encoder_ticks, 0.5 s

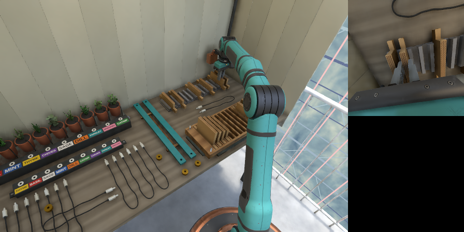R joints 20 29 71 0 81 -33, 884 -292 71, 0 0 -100, -23 97 0, 13. Base. Camera -26 397 805, 66 -27 -70, -36 -93 3
2270,2373,2853,2048,2965,1674,13,0,0,2048

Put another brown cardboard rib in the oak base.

2265,2293,2913,2048,2986,1680,10,0,0,2048
